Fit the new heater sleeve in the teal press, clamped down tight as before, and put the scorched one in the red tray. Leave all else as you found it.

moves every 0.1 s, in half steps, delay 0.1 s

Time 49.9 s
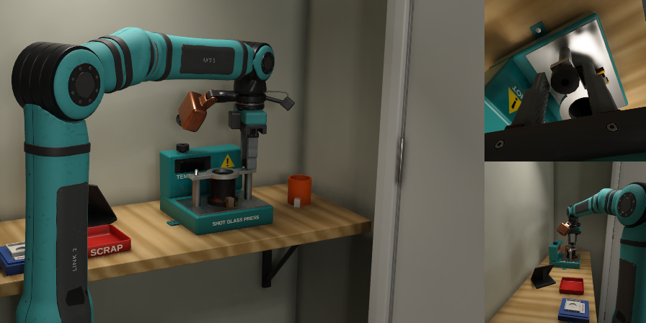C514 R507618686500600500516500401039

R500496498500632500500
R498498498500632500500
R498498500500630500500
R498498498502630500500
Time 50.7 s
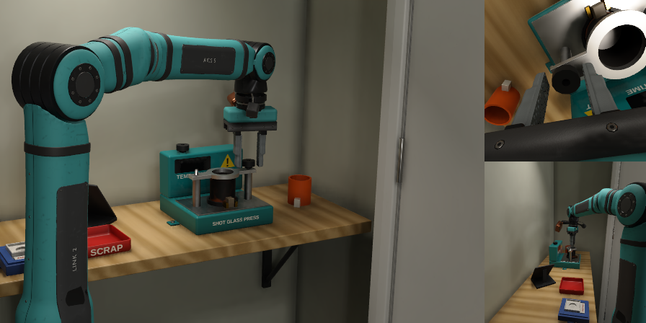C514 R507618686499600500401499483039

R498496498500630498500
R498496498498630498500
R498498498500630500500
R498498500500630500500
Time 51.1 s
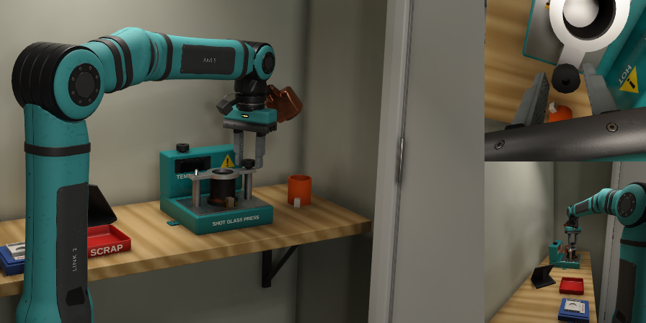C514 R507617686500600500418500557039

R498498500500632500500
R498498498498632500500
R498498498498630500500
R498498498498630500500
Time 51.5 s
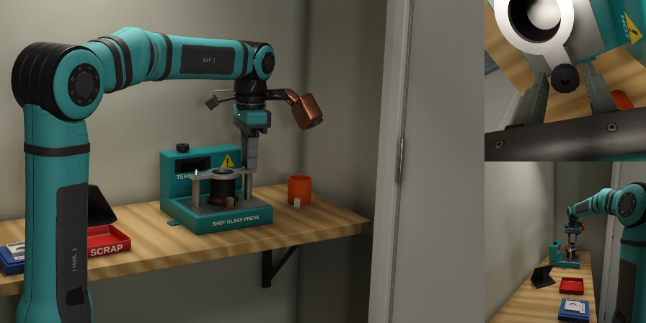C514 R507617686500600500482500598039

R498498500500630500500
R498498500500630500500
R498498498500630500500
R498498498498630502500
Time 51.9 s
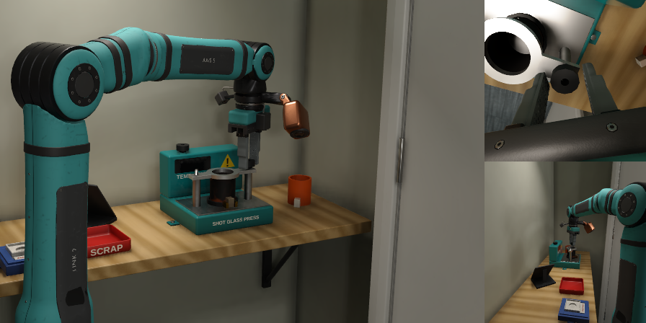C514 R507618686500600500556500583039

R498498498498632502500
R500498498500632502500
R500498498500630500500
R498496498500622500500
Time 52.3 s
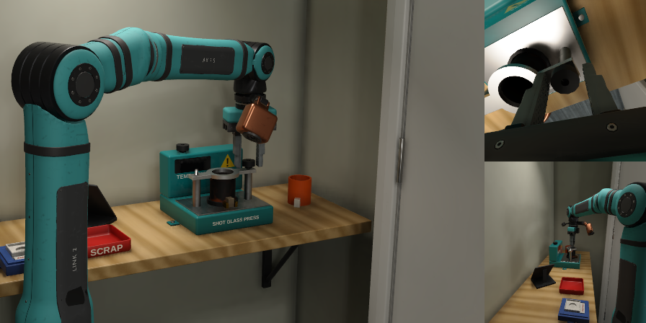C514 R507618686500600500598500519039

R498496500500586502500
R498498500500546502500
hold
hold
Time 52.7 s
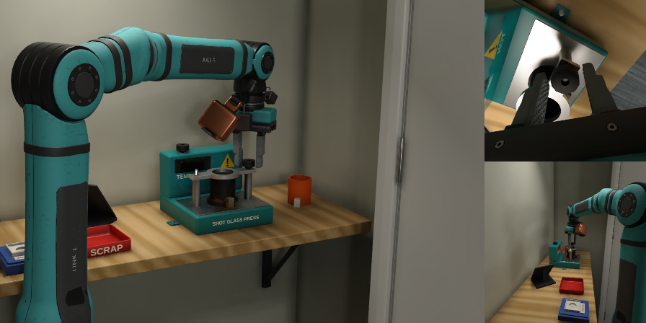C514 R507617686500600500593500463039

hold
hold
R498496498500454500478
R498496498500408498500
R498496498500372498500
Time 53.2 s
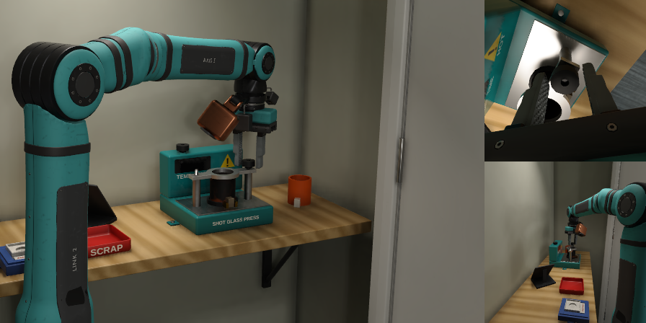C514 R507618686500600500594500466033

R500498498500362498500
R500498498502360498500
R500498498502360498500
R500498498502360498500
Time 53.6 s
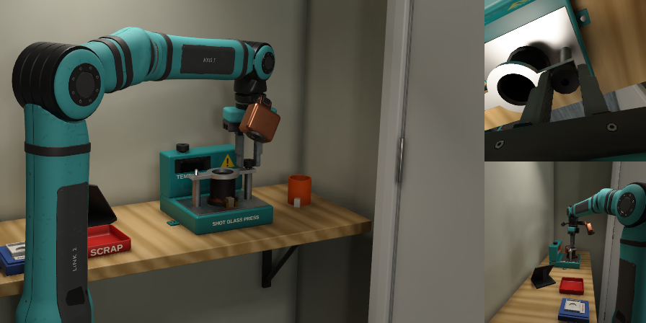C514 R507618686499600500590501543028

R500498498502360498500
R500498498502360498500
R500498498502360498500
R500498498502360498500
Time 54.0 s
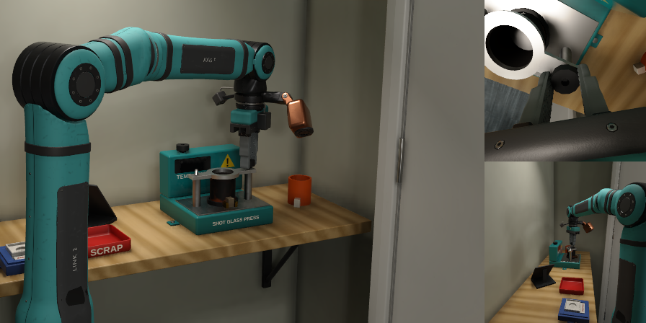C514 R507617686499600499529501596028

R500498498502360500500
R500498498504360500500
R500498498504360500500
R500498498504360500500
